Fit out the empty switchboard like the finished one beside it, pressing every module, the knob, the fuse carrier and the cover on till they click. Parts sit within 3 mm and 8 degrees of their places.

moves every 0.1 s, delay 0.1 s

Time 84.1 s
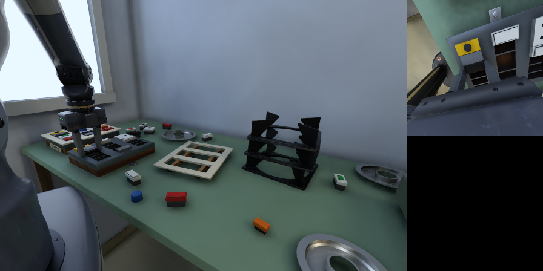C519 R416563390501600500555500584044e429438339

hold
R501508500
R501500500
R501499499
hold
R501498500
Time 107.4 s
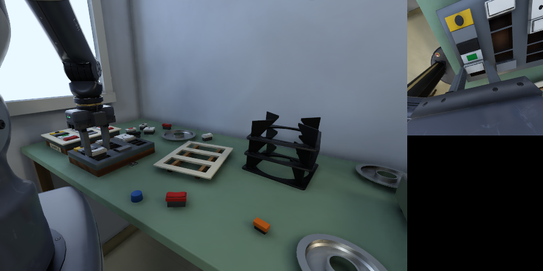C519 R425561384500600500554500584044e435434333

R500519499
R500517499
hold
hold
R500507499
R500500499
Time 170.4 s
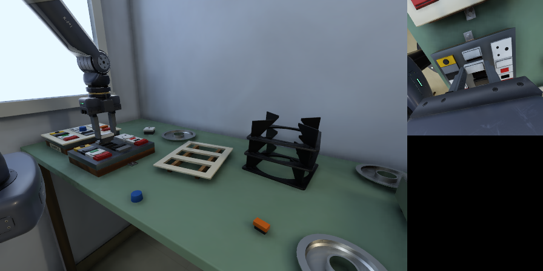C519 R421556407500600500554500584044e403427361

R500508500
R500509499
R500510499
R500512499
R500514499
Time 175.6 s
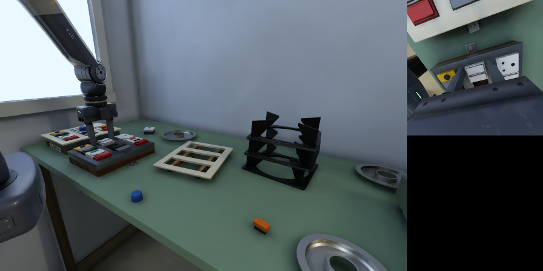C519 R415562411500600500554500584054e402431369

hold
R501491500500500500509
R502482504500498500500
R508478519500494500500
R515479535500490500500
R521484546500487500500
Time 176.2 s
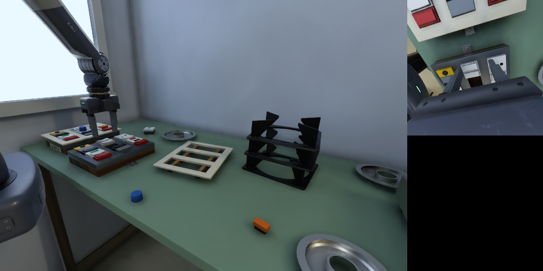C519 R417555417500600500549500587063e402430366

R523490552500486500500
R524495556500485500500
R523499554500486500500
R524502554501486499500
R524506555501486499500
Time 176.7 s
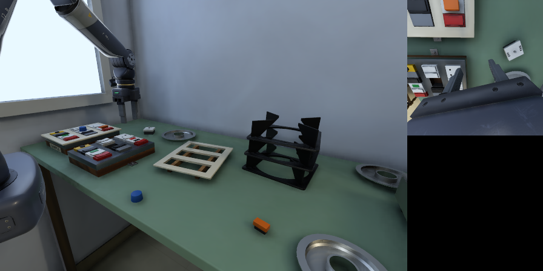C519 R430552446500600499524501597063e408439381

R522510551501486500500
R519514545501488500500
R514516531501491500500
R507515516501494500500
R503509506
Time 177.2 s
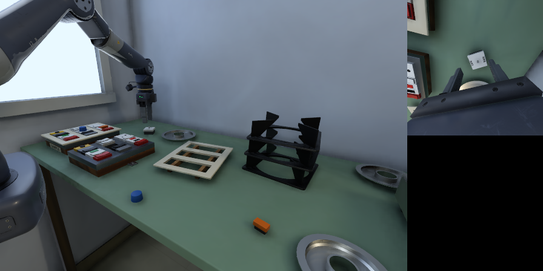C519 R440559469500600499503501600063e414459398

hold
hold
hold
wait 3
R499498498
hold
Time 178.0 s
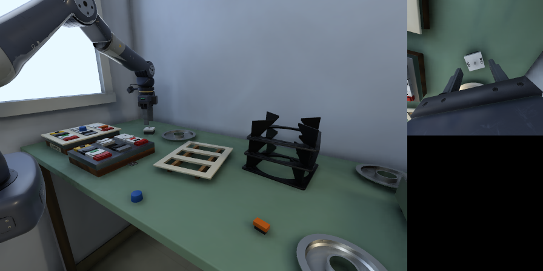C519 R440561470500600500501500600063e415461399

R500498499
hold
hold
R500503499500499500500
R500508499
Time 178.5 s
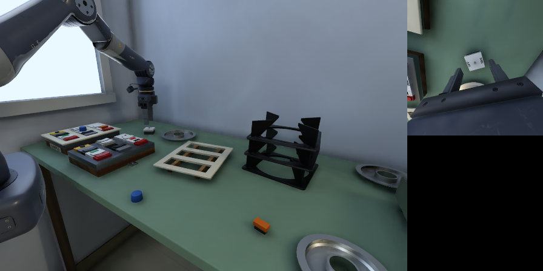C519 R440560470500600500501500600063e415461399

R500510499
R500509498
R500509498
R500509499
R500509499
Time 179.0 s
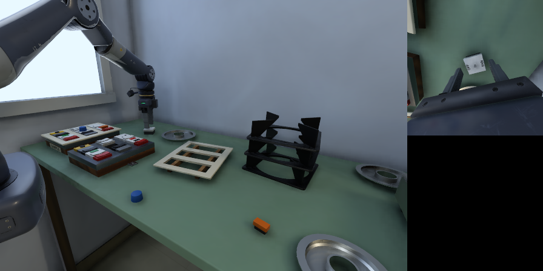C519 R440565470500600500501500600063e415463401

R500508499
hold
R500501499
hold
hold
hold
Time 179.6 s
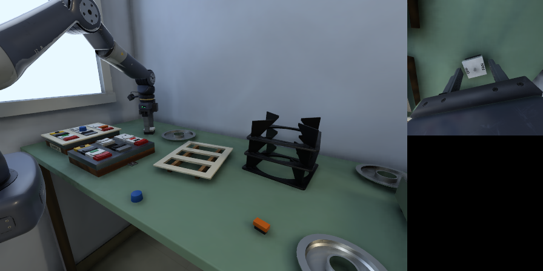C519 R440569470500600500501500600063e416465402

R500499499500500500469
R499499499
hold
hold
hold
hold
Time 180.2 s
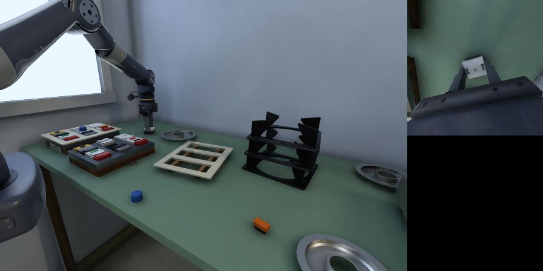C519 R440569470500600500501500600044e416465402

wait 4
R500491498501502500500
R500483498501507500500
R499479494500517500500
R498479490499527500500
R497480484500534500500
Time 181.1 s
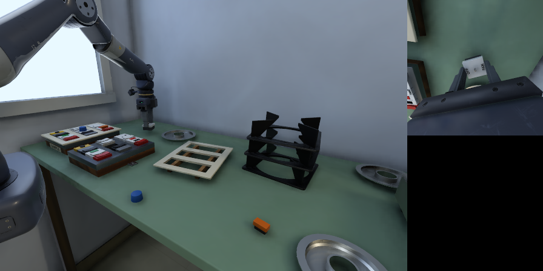C519 R439562469500600500519500598044e415462400

R497483480500535500500
R496484477500537500500
R496487476499537500500
R496489476500536500500
R495490474500537501500
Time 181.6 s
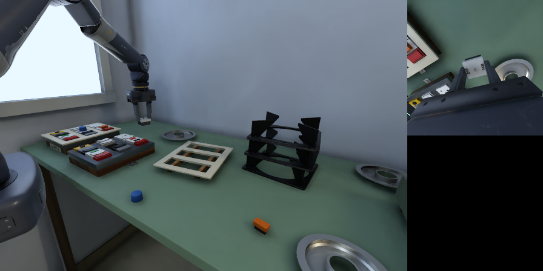C519 R438554458501600500576500565044e413450392

R495491474500537501500
R495493474499537500500
R496494474499536500500
R496494474500536500500
R495494474500536500500
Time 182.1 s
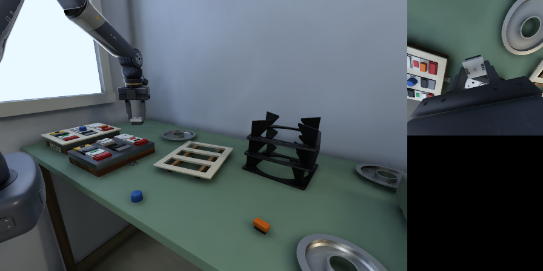C519 R435551444500600499600500501044e411441382

R495495473500537500500
R496496473500537500500
R496497473500537500500
R495498473500537501500
R495498473500537501500
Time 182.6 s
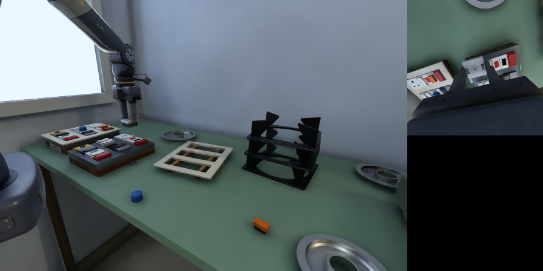C519 R432549430500600500577500436044e408434372

R496499474500536500500
R496500474500536500500
R495500474499536500500
R495501473499537500500
R495503474500537500500
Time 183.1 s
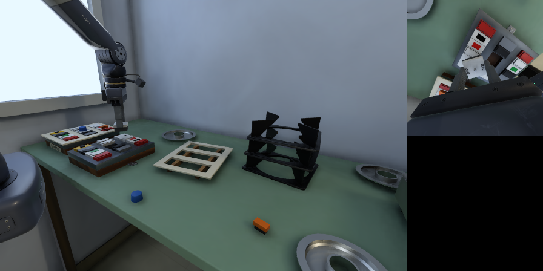C519 R430549416500600499519499402044e406429363

R496505474500537500500
R496507476500535500500
R497509479500532500500
R498509487500525500500
R499508493500517500500
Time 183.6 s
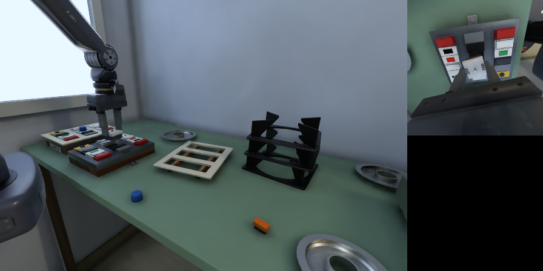C519 R428553404500600500456500410044e405426358

R499505497500509500500
hold
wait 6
R501500499
hold
hold
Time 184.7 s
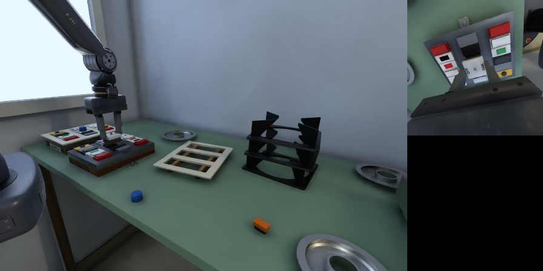C519 R427555403500600500446500416044e405427359

R500500500
hold
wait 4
R500503499
R500506498
R500508498
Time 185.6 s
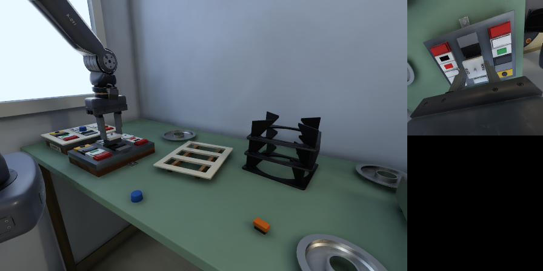C519 R427555403500600500446500416044e406427359

R501508499
R501509500
R500510500
R500512499
R500514499
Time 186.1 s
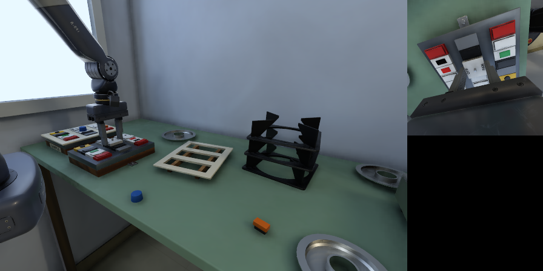C519 R427560403500600500446500416044e408429363

R500515499
R500518499
R500516499
hold
hold
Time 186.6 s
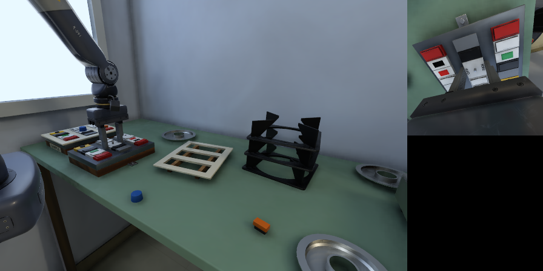C519 R427563403500600500446500416044e409430366

R500507499
R500500499
R500498499
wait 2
R500498499500500500510
hold
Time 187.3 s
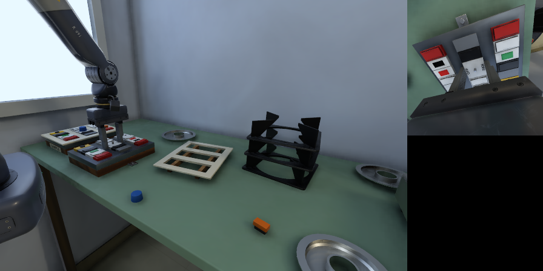C519 R427563403500600500446500416044e409430365

hold
hold
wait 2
R501490498500499500490
R504481493500497500500
R514478478500493500500
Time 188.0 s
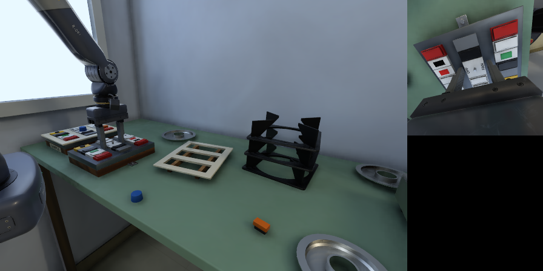C519 R428561403500600500446500416053e408429363

R524481463500489500500
R531487452500486500500
R534493447500484500500
R535499446499484500500
R536503445499484499500
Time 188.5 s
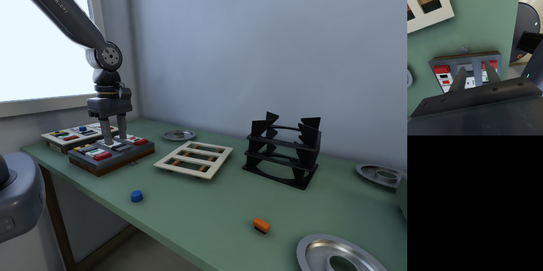C519 R440552384499600501465500406044e408424347

R535507446499484499500
R534510447499484499500
R532515450499485499500
R530520455499486500500
R521522469499489500500
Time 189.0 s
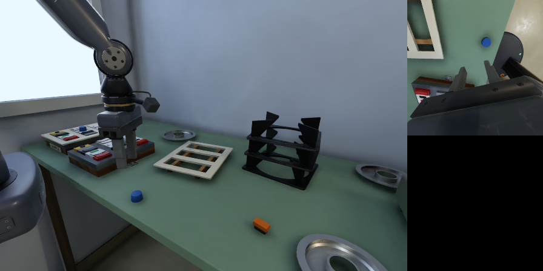C519 R459556355500600500493500400044e418425339

R511520483499493499500
R504513493499496499500
hold
hold
hold
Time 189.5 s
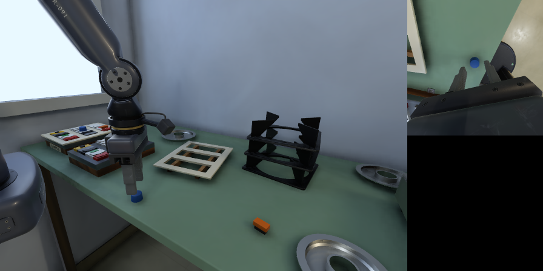C519 R465565346500600500505500400044e429429337

hold
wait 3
R500503500
R500507500
R499508500
R499508500
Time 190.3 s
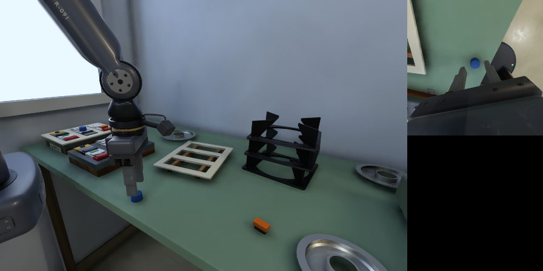C519 R465566346500600499505499400044e430430338

R500508500
R500508500
R500508500
R500507499
R499504499
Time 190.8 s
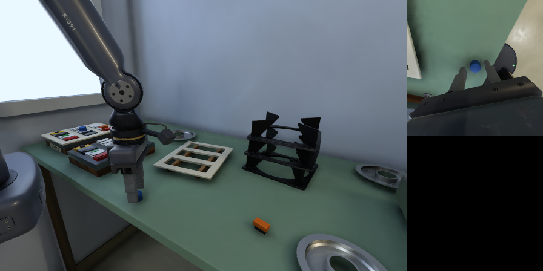C519 R465571347500600499505499400044e435433339

hold
R500500500
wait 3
R500500500500500500469
hold
hold
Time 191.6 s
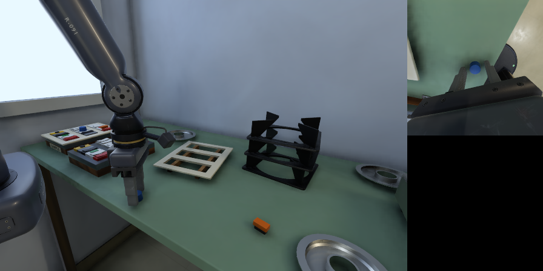C519 R465572346500600499505499400042e436433339

hold
hold
hold
hold
hold
R499489500
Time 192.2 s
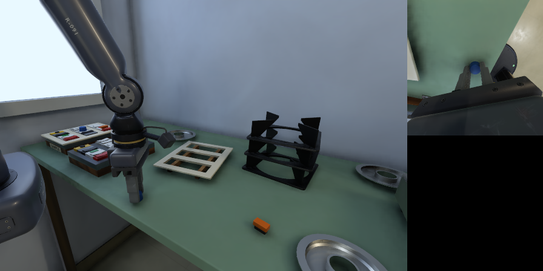C519 R465572346500600499505499400024e436434339

R497479503
R488472516
R479470531
R471473543
R467480549
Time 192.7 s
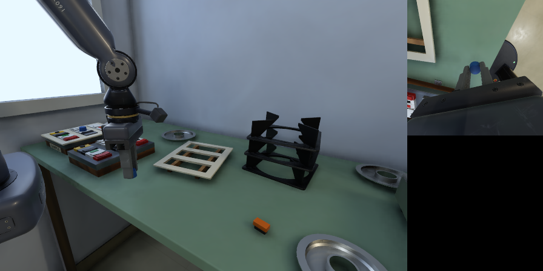C519 R459559356500600499505499400024e423427340

R466486551
R465489553
R465492553
R465495553
R466499551
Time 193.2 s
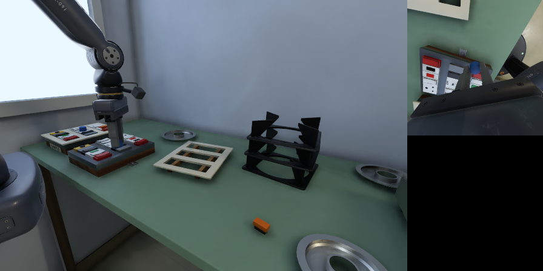C519 R440553384501600499505498400024e408424347

R470503546
R478508534501500501500
R486510521
R494507510
hold
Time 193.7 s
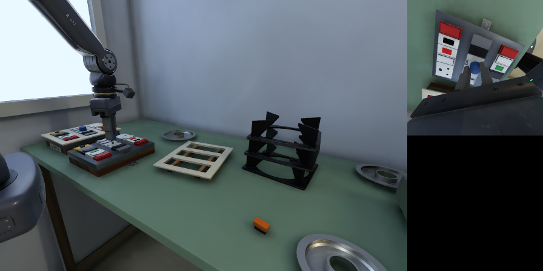C519 R427555403500600499505499400024e406427359

hold
R500500499
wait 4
R501503499
R501506499
R501508499
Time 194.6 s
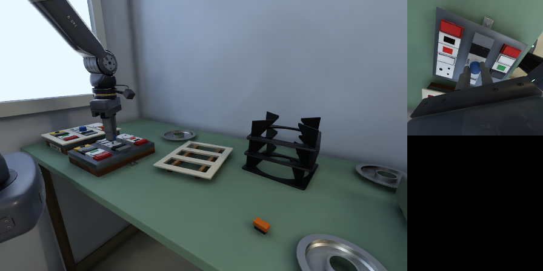C519 R427556403500600499505499400024e406428360

R500508500
R500510500
R500512499
R501516499
R501520499
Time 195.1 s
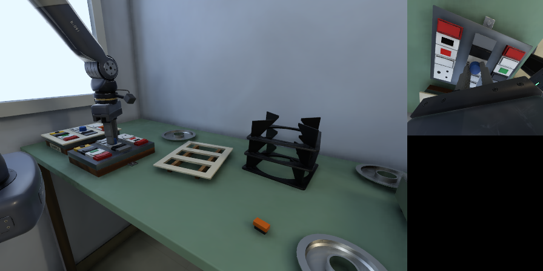C519 R428559403500600500505500400024e407429363

R501520499
hold
hold
hold
R500506499
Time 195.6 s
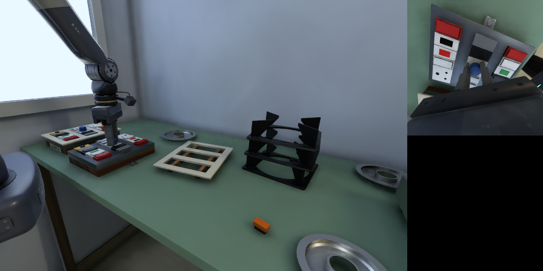C519 R428561403500600500506500400025e408430364

R500499499
R500497499
hold
hold
R500497499500500500510
hold
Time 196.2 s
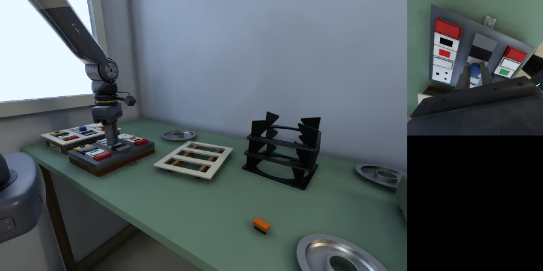C519 R428561403500600500505500400025e408430364

hold
hold
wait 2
R501491498500500500511
R505482496500499500500
R517478486500496500500
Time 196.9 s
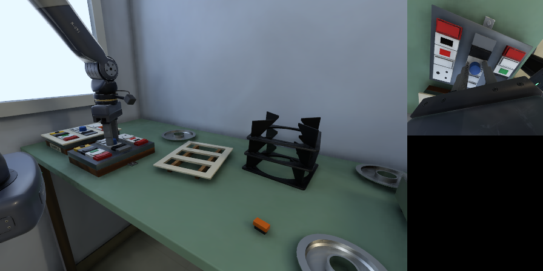C519 R428559403500600499505499400035e407429362

R531480475500493500500
R542484467500491500500
R545489464500491500500
R548492462500491500500
R549495461500491500500
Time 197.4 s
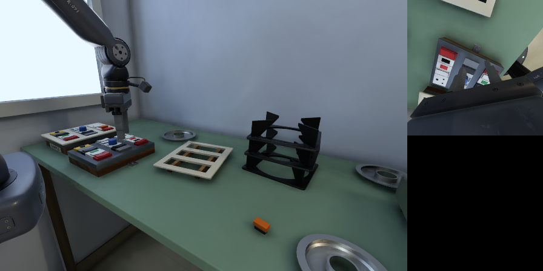C519 R445549390500600500518500402046e409425350

R549497461499491499500
R550498461499490499500
R549500461499490499500
R549502462500491499500
R549502462500491500500
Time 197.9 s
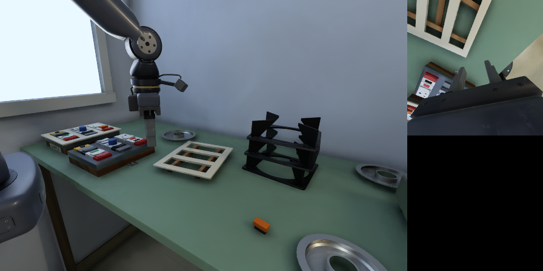C519 R471547369500600500535500406046e420427343

R549503462499491500500
R549505462499490499500
R548506463499490499500
R549507462499491499500
R548509462500491499500
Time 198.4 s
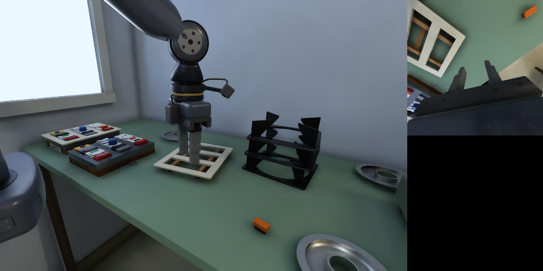C519 R498549349499600500551500414046e436433337

R548511462500491499500
R547514464500491499500
R543517467499492500500
R537521471499492500500
R525521481500494499500
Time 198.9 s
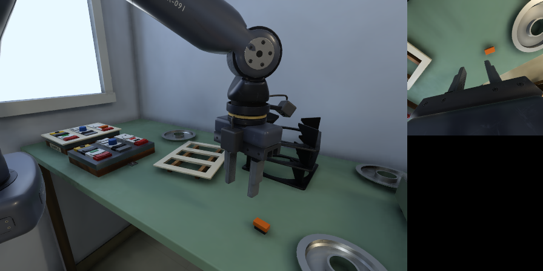C519 R523556329499600500564500423046e455447328

R514519490500496499500
R505511496
hold
hold
hold
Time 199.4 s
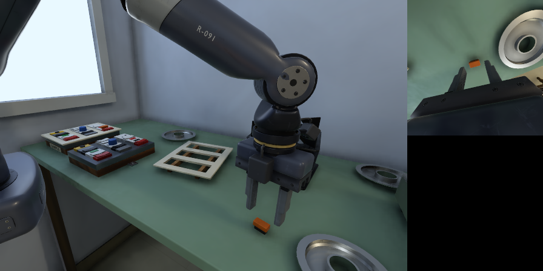C519 R531564323500600500569500428046e462455326

hold
hold
R499499501
R498499501
hold
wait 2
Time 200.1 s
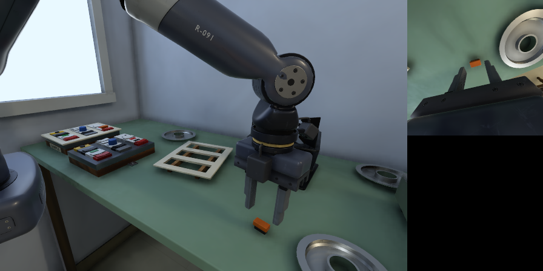C519 R530564324500600500569500428046e462455326

R499503500500499500500
R498508499
R498510499
R499510500
R499510500
R499509500
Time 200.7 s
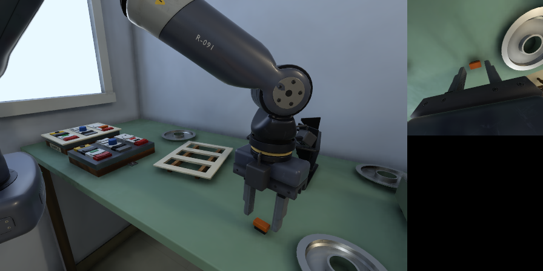C519 R530568323500600500570500428046e463457326

R499505500
hold
hold
R500499500500500500469
hold
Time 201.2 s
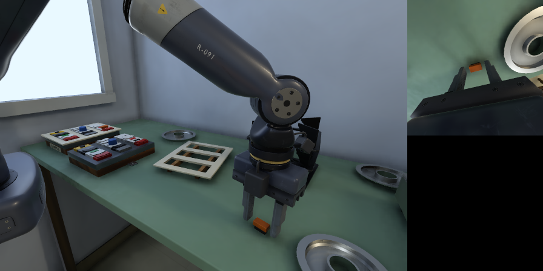C519 R530571324500600500570500428045e464458326

hold
hold
hold
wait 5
R499489501500501499500
R496478504500503499500
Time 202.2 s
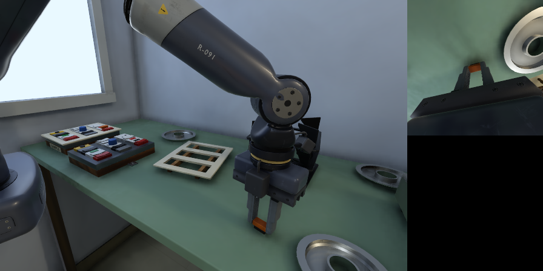C519 R530571324500600500570500428027e464458326

R485469514500509500500
R473467526500515501500
R464470537500517501500
R458476543500518500500
R456483545500519500500
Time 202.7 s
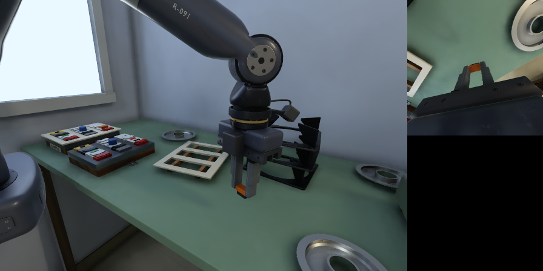C519 R520556334500600499554499416027e453445331

R456486545501519501500
R455489546501519501500
R455491546501519500500
R454493546500519501500
R454494547500519501500
